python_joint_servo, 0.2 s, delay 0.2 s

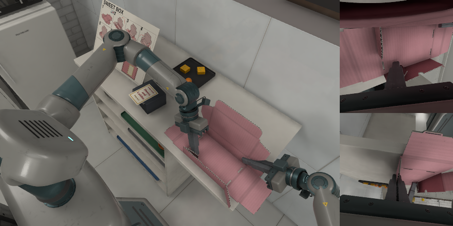R joints 76 62 -80 101 -48 58 -67, 581 -214 40, 0 82 -57, -100 1 1, 2. L joints 96 25 -98 115 -76 58 -93, 472 -51 21, -16 -42 -90, 7 -91 41, 0. Torso joints 563. Camera 128 -266 819, 41 43 -80, 72 -69 0
right.servo_j([1.319, 1.089, -1.404, 1.755, -0.837, 1.019, -1.176])
right.gripper.move(0.002)
left.servo_j([1.674, 0.436, -1.712, 1.999, -1.331, 1.018, -1.625])
left.gripper.move(0.000)
torso.move(0.563)

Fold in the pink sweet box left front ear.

right.servo_j([1.316, 1.091, -1.403, 1.758, -0.836, 1.012, -1.178])
right.gripper.move(0.000)
left.servo_j([1.678, 0.448, -1.704, 2.001, -1.320, 1.024, -1.635])
